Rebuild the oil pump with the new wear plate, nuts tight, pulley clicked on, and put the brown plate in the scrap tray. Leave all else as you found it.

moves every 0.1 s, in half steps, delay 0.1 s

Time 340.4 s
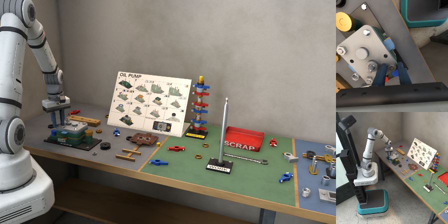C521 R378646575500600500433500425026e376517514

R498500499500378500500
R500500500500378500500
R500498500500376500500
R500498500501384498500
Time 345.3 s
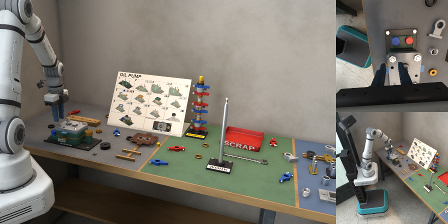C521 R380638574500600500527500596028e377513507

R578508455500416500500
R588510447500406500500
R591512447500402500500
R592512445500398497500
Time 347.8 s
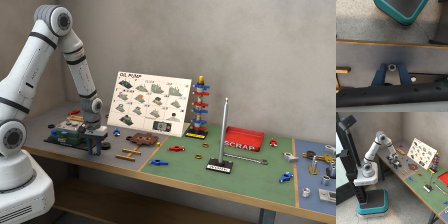C521 R424667548500600500402500521028e405523515

hold
hold
hold
hold
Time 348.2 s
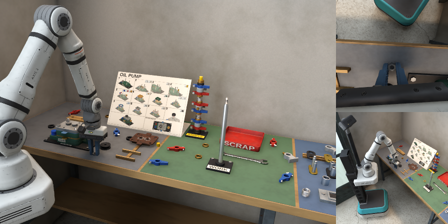C521 R424667548501600500402501521016e404523515

hold
R500488500
R500470500
R497452500500496500500
R496442502499492502500
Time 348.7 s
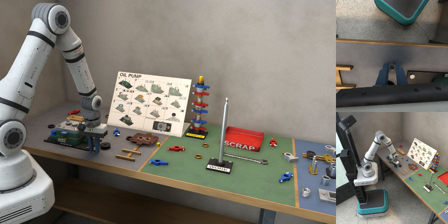C521 R424663548501600500402501520016e403521513

R490444508499476502500
R480456515500454500500
R470464523500430500500
R462464530500410500500
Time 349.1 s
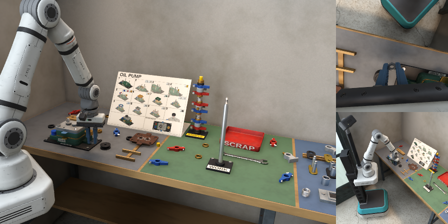C521 R421653550501600500400501497016e398516506

R460460533502400501500
R457460533502396501500
R457460533500396500500
R457460533500396500500
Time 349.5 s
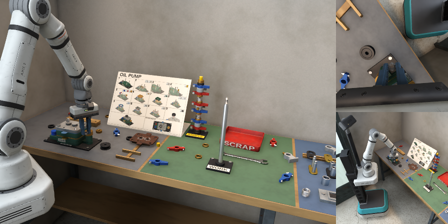C521 R413645557500600500426500432016e392513503

R457460533500398500500
R458460532500398500500
R462464530500406500500
R467470526499420502500
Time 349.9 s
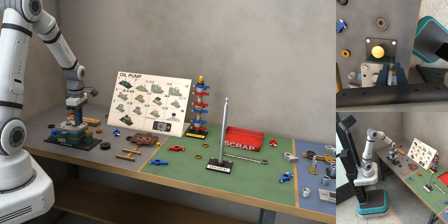C521 R404637564501600500490500400016e386511501

R476484520499438502500
R484506513502458501500
R490516508502476501500
hold
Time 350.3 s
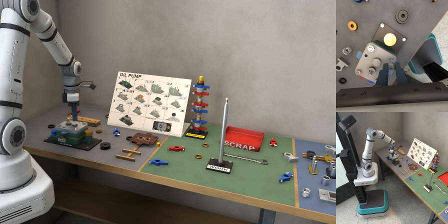C521 R400635567500600500530500405016e384511502

hold
hold
R501516498
R501532498
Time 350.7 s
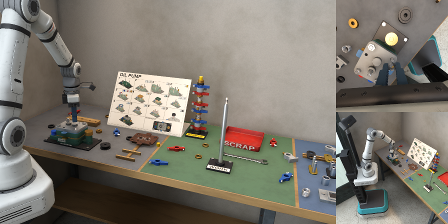C521 R399636568500600500532500405016e384512502

R501538498
R500532500
R500526500
R500520500
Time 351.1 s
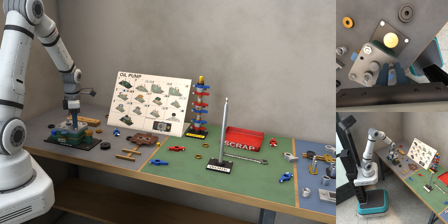C521 R399643567500600500532500405016e385514507

hold
hold
hold
R502504501500548500500
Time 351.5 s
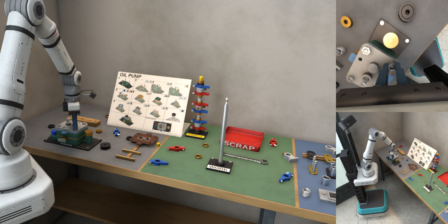C521 R399645567500600500532500405016e385515508

R502504501500594500500
R502504501498618499500
R502504501498618499500
R501504498500620500500
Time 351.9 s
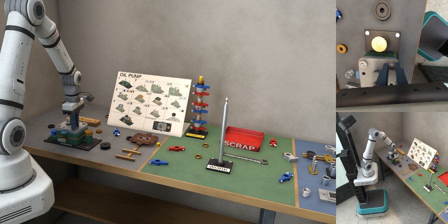C521 R399645567500600500470500405016e385515509

R501504498500620500500
R501504498500620500500
R501504498500620500500
R501504498499620502500
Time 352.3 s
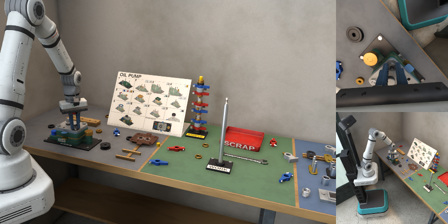C521 R399645568500600500409501459016e385515508

R501504498499620502500
R501504498499620502500
R500504497499620502500
R498504499499620502500
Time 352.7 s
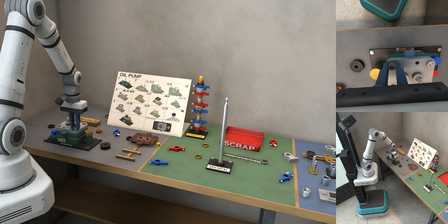C521 R400645567500600500409500541016e385515509

R498504499499620502500
R498504499499620502500
R498504499499620502500
R498504499500620500500
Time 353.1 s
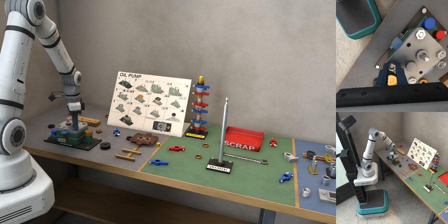C521 R400645567501600500469500595016e385515509

R498504499500622500500
R497504500500622503500
R497504500500620503500
R499504502500620500500
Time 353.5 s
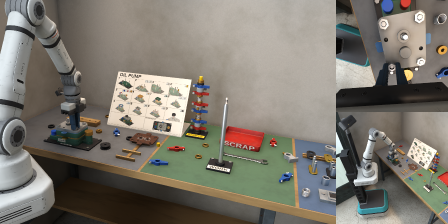C521 R400645567500600500552500586016e385515509

R499504502500620500500
R499504502500620500500
R499504502500612500500
R499504502500574500500
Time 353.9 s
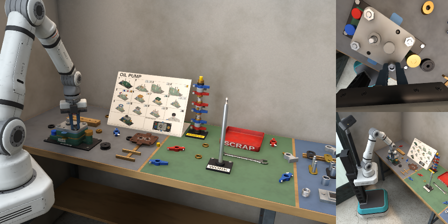C521 R400645567501600500598500519016e385515509

hold
hold
hold
R499502502500502500510
hold
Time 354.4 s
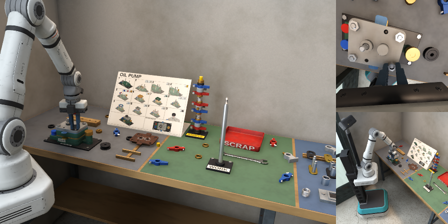C521 R399645567501600500600499497016e385515509

hold
hold
hold
hold
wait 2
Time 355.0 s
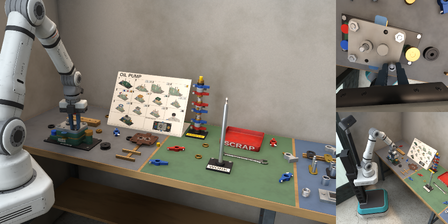C521 R399645567501600500600499496023e385515509

R500500500502474501500
R500500500502426501500
R501500498500392500500
R501498498500380500500
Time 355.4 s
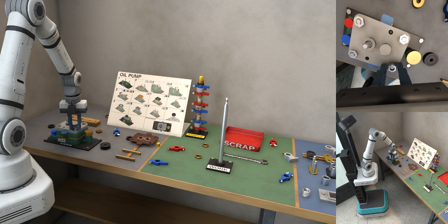C521 R399646567500600500598500519026e385515509

R500498500500378500500
R500500500500378500500
R500500500500378500500
R500500500500376500500
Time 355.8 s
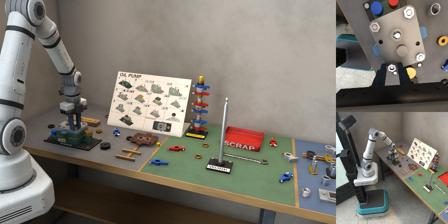C521 R399646567500600500550500587026e385515509

R500498500500376500500
R500500500500378500500
R500500500500378500500
R500500500500378500500
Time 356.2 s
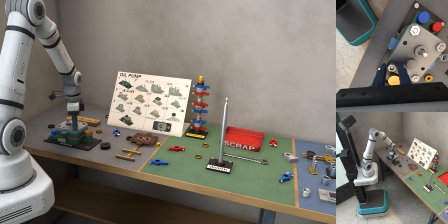C521 R399645567500600500465500594026e385515509

R500498500500378500500
R500498500500378500500
R500500500500378500500
R500500500500376500500
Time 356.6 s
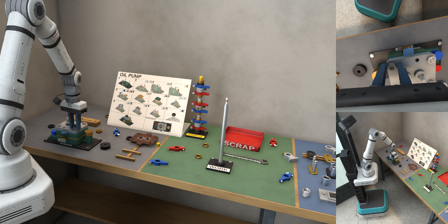C521 R399645567500600499406500534026e385515509

R500500500500376500500
R500500500500378500500
R500500500500378500500
R500498500502378501500
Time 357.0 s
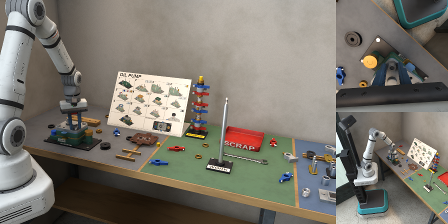C521 R400645567500600499414500449026e385515509

R500498500502378501500
R500500500500378500500
R500500500501376498500
R500500500501376498500
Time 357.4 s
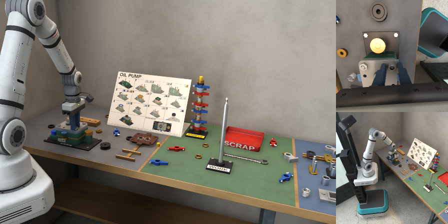C521 R400645567500600500483500401026e385515509

R500498497500404500500
R498500499500450500500
hold
R500500500
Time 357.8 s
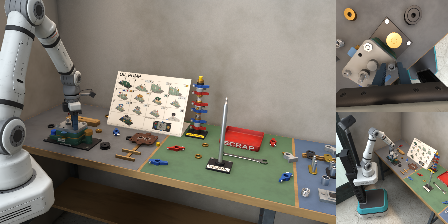C521 R399645567500600500547500412026e385515509

hold
R500500500500502500474
hold
hold
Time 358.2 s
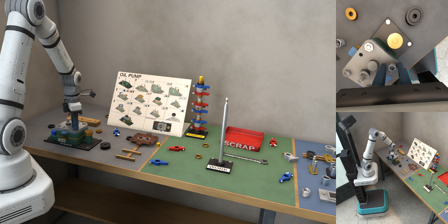C521 R399645567500600500547500412026e385515509

hold
hold
hold
R500500500500526500500
R500500500500572500500
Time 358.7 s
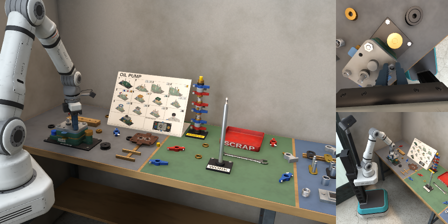C521 R399645567500600500547500412016e385515509

R500500500500608500500
R500500500500620500500
R500500500499622502500
R500500500499622502500
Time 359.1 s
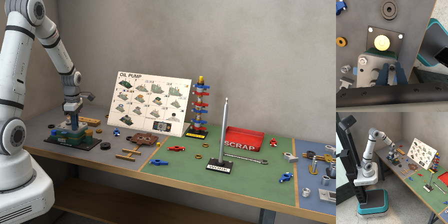C521 R399645567501600500484500401016e385515509

R500500500500622500500
R500500500500622500500
R500500500500622500500
R500500500500624500500
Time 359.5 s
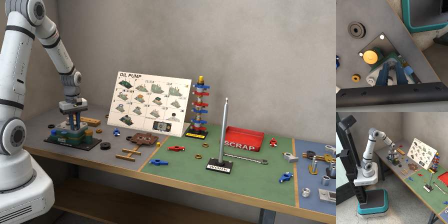C521 R399645567500600500414500449016e385515509

R500500500500624500500
R500500500500622500500
R500500500500622500500
R500500500500622500500
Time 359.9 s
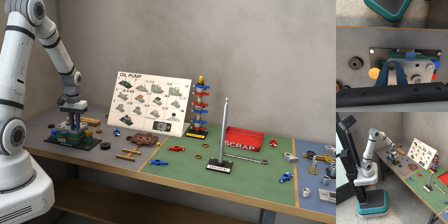C521 R400645567501600500406501533016e385515509

R500500500500622500500
R500500500500622500500
R500500500500624500500
R500500500500624500500
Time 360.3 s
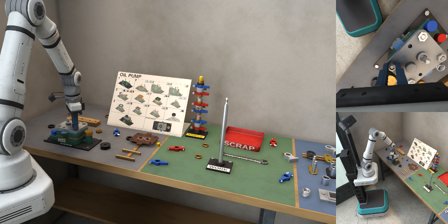C521 R400646567501600500464501593016e385515509

R500500500500622500500
R500500500500622500500
R500500500500622500500
R500500500500622500500
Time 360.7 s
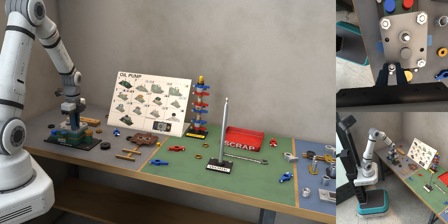C521 R400646567500600499549500587016e385515509

R500500500500622500500
R500500500500624500500
R500500500500598500500
R500500500500550500500
